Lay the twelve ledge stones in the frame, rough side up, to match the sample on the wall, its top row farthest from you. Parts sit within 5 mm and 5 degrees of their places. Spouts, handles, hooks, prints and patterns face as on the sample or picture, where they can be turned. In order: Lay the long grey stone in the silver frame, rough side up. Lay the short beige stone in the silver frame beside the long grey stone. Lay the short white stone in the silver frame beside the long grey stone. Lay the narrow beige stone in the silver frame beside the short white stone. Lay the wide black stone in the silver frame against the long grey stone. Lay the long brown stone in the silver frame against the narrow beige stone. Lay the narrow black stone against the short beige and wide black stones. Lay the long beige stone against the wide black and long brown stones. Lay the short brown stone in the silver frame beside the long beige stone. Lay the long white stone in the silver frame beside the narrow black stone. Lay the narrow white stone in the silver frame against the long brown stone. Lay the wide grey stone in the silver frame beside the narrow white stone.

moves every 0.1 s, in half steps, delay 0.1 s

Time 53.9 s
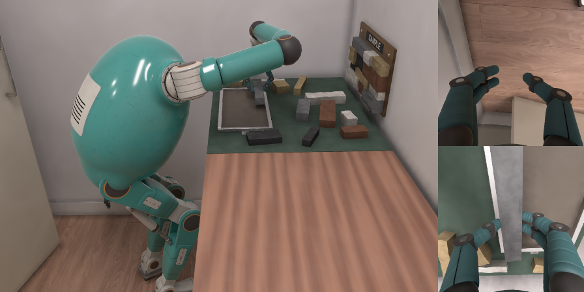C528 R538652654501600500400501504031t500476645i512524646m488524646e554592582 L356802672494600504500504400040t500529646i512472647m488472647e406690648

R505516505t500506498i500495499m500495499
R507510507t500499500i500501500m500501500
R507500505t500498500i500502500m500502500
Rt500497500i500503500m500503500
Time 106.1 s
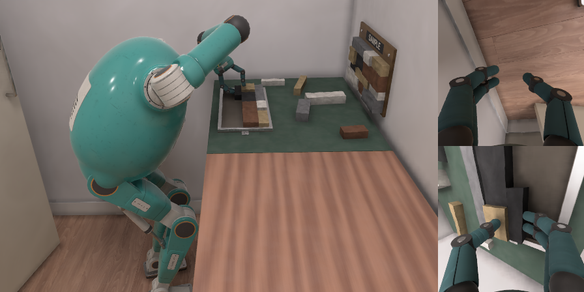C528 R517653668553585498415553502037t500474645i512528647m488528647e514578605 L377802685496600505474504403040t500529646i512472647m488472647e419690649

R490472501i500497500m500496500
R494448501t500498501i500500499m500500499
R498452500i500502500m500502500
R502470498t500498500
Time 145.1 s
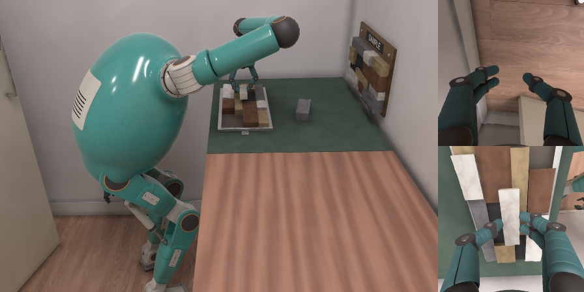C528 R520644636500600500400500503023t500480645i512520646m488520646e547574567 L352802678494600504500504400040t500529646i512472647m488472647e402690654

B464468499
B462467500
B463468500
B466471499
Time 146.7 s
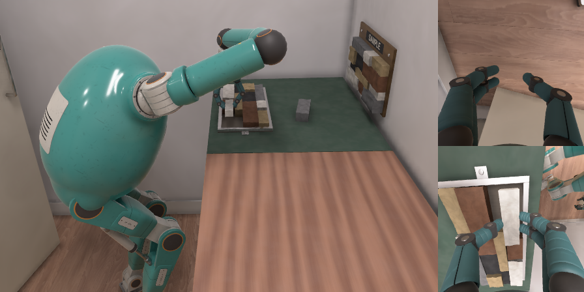C528 R507645601500600500400500504023t500480645i512520646m488520646e535574533 L339802645494600504499504400040t500529646i512472647m488472647e389690620

R501528496
R500524498
R500530498
R500540498t500517493i500485494m500486495
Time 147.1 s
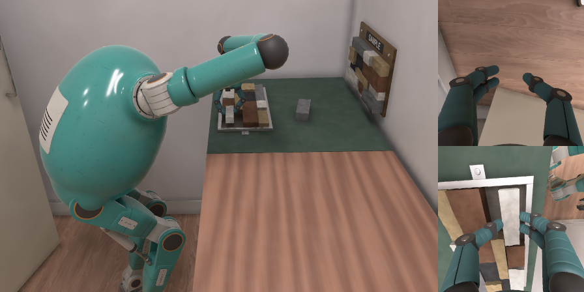C528 R508651601500600501400500504023t500480645i512520646m488520646e536577533 L339802645494600504499504400040t500529646i512472647m488472647e389690620

R499530496t500506498i500495499m500495499
R499516492t500499500i500501500m500501500
Rt500498500i500502500m500502500
Rt500497500i500504500m500504500
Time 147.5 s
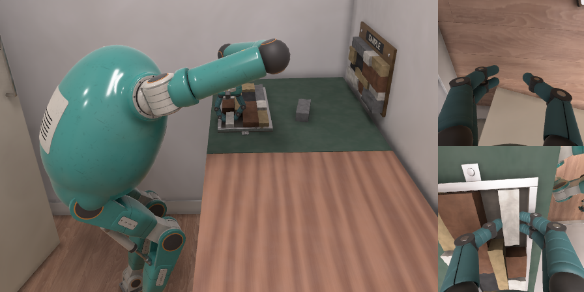C528 R507656600500600501400500504027t500477645i512521647m488521646e537580533 L339802645494600504499504400040t500529646i512472647m488472647e389690620

hold
R500502498500500498500
R500498500500500488500t500499500i500502500
R498494500498500474500t500499500m500501500e490472530
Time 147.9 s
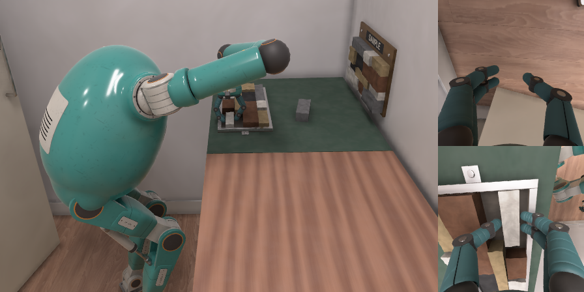C528 R508657600504600501400504504032t500475645i512524647m488524646e537580534 L339802645494600504499504400040t500529646i512472647m488472647e389690620

R496494501498500468500t500499500m500501500
R496494501500500468500t500499500
R498494498500500468500m500501500
R496494499500500468500
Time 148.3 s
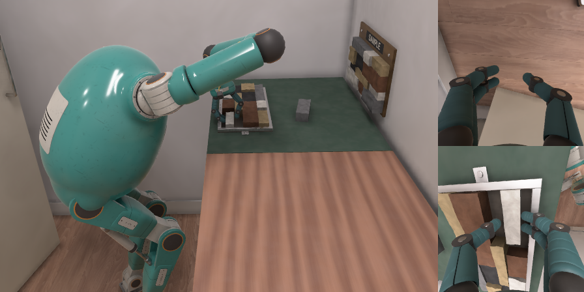C528 R507655600527596500404527504034t500474645i512525647m488525646e533574543 L339802645494600504499504400040t500529646i512472647m488472647e389690620

R496494501500500468500
R500496500498500470500
R520498497498500482500
R540500497
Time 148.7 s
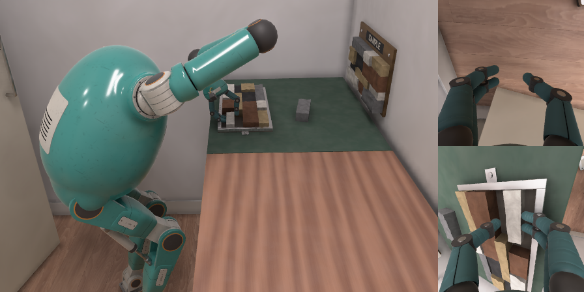C528 R508654600545589500411545503035t500474645i512526647m488526646e530571552 L339802645494600504499504400040t500529646i512472647m488472647e389690620

R544500496e509498464
R536500497
R520500499
hold
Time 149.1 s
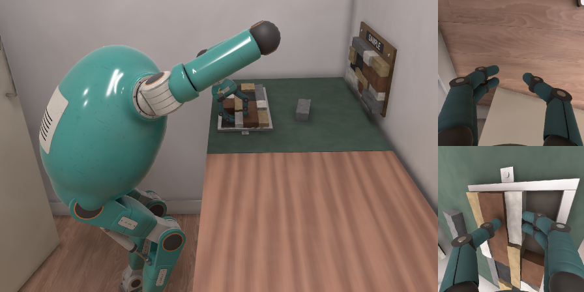C528 R516654599546589499411546503037t500474645i512527647m488527647e532571547 L339802645495600504499504400040t500529646i512472647m488472647e389690620

hold
Rm500497500
Ri500496499
Rm500496500
R496500501
R488496502i500495500m500495500
R490472501
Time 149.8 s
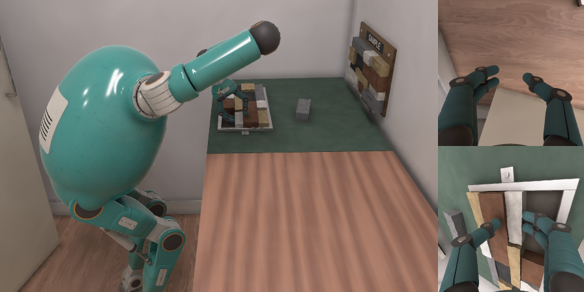C528 R515654599546589499411546503035t500474645i512526646m488526647e532571547 L339802645494600504499504400040t500529646i512472647m488472647e389690620

R494448501t500495500i500504500m500503500
R498450498t500489500i500512500m500512500
R502468500i500512500
R515484504500502502500m500509500
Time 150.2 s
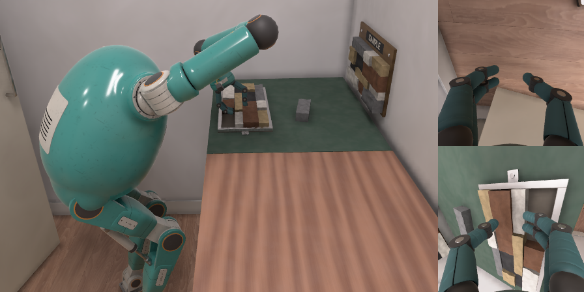C528 R514645599546589499411546503046t500467645i512530647m488530647e530566545 L339802645494600504499504400040t500529646i512472647m488472647e389690620

R530492510501504506500
R549498516500504512500
R565502519500506514500e512516470
R580504523502508516500e512520472
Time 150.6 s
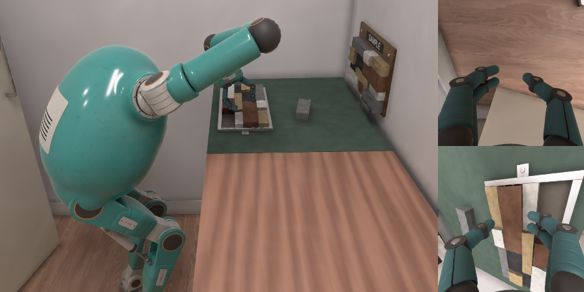C528 R522643601540592498409540506055t500463645i512535647m488536647e531568540 L339802645494600504499504400040t500529646i512472647m488472647e389690620

R591504528502508518500e513526480
R595506530503508520500e515530488
R597506529503510520500e512530502
R595504528503510520500e510526513
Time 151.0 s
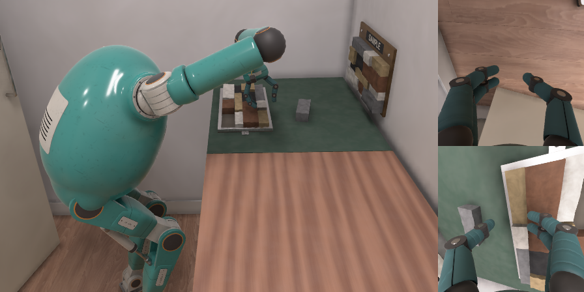C528 R542645607527596497404527512056t500463645i512535646m488536647e534573536 L339802645494600504499504400040t500529646i512472647m488472647e389690620

R595502528503508520500
R595502530504508518500
R595504530504508518500
R586506527504508516500
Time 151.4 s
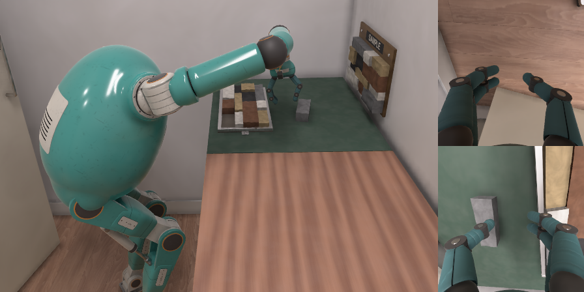C528 R565646614509600498402509520056t500463645i512535646m488536647e536582544 L339802645494600504499504400040t500529646i512472647m488472647e389690620

R576506522504508514500
R557504517503506510500
R540502511503504506500
R521500505
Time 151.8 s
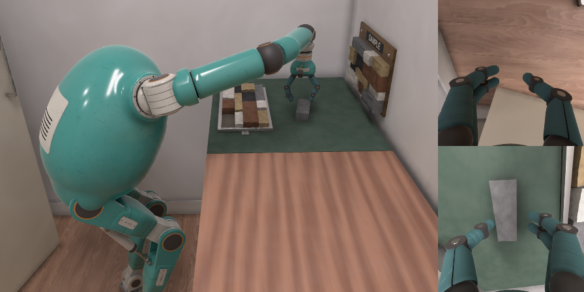C528 R577647617500600500403500524056t500463645i512535646m488536647e535589555 L339802645494600504499504400040t500529646i512472647m488472647e389690620

hold
hold
hold
R502500500
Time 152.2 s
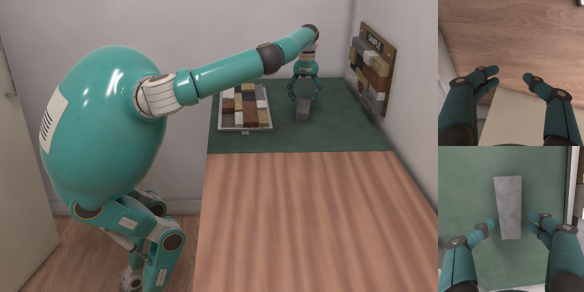C528 R578647617500600500403500525056t500463645i512535646m488536647e535589556 L339802645494600504499504400040t500529646i512472647m488472647e389690620

R502506498
R501518496
R503528494t500502500i500499500m500498500e503506495
R503534495t500506499i500495499m500495499
R500530500t500505500i500495500m500495500
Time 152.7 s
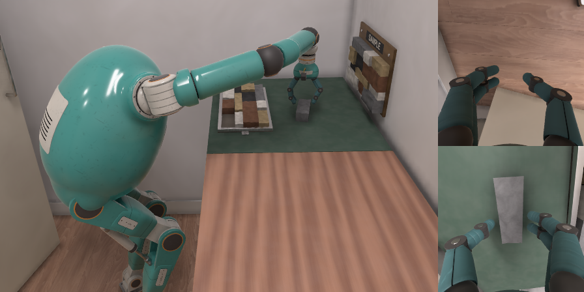C528 R578651617500600500403500525055t500463645i512535646m488536647e536590555 L339802645494600504499504400040t500529646i512472647m488472647e389690620

R500520500t500504500i500495500m500495500
R500512500t500504501i500496501m500495501
Rt500504500i500499500m500495500
Rt500501500i500501500m500500499
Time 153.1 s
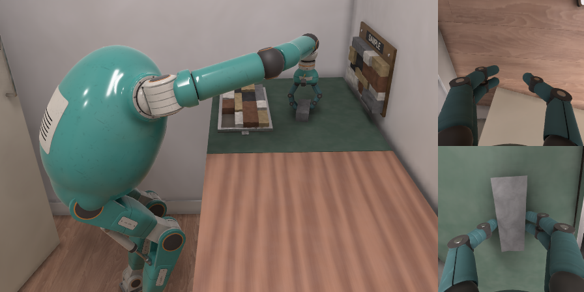C528 R578655616500600500403500525045t500469645i512531647m488531647e536592555 L339802645494600504499504400040t500529646i512472647m488472647e389690620

Rt500508498i500493498m500493498
R500498500t500518495i500485497m500485496
R500494500t500524492i500479495m500479495
R492482497
R477466495t500525491i500480494m500479494
R455450492500496498500m500480494
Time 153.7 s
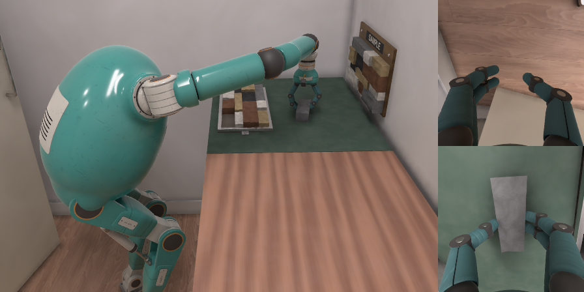C528 R577654616500600500403500525041t500471645i512529646m488529647e537590553 L339802645494600504499504400040t500529646i512472647m488472647e389690620

R432440487500494498500e500450456
R427444486500494500500e496450454
R434460487500494500500
R444474487
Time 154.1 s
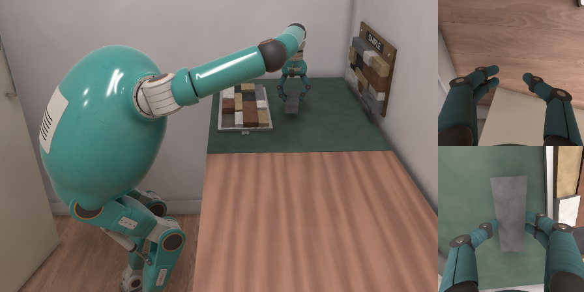C528 R565644614502600500402502521041t500471645i512529646m488529646e536582545 L339802645495600504499504400040t500529646i512472647m488472647e389690620

R446476489500496500500
R434478489500494500500
R411486484500492498500e494478473
R396492480498490498500e492476473
